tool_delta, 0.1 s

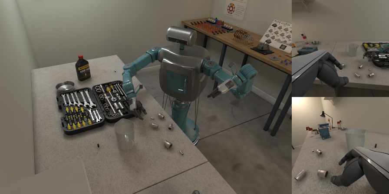R -10 884 1047, 68 68 -26, -36 1 -93, 27, tips 15 18 124, 15 75 125, 7 44 74. L 376 664 979, -47 79 40, 64 0 77, 17, tips 15 -24 124, 15 -70 126, 7 -43 74. Base. Camera 1807, 0 57 82, 100 -1 0

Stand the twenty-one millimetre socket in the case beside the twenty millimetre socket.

R502507516502500497501t500500500i500500500m500500500 L500500500500500500499t500500500i500501500m500500500 B500500500
